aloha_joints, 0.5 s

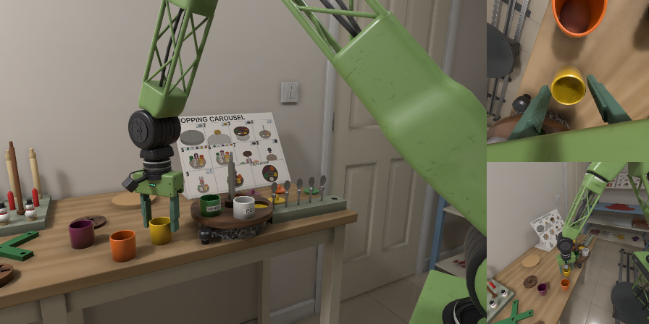R joints -6 36 119 0 25 77, 736 66 39, 0 0 -100, 95 31 0, 66. Torso joints 611. Base. Camera 122 526 376, 60 -77 -23, -79 -61 0
[-0.097, 0.622, 2.075, 0.008, 0.445, 1.342, 0.63, 0.611, 0.000, 0.000, 0.000]

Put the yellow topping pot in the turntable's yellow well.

[-0.097, 0.632, 2.079, 0.010, 0.429, 1.341, 0.63, 0.611, 0.000, 0.000, 0.000]
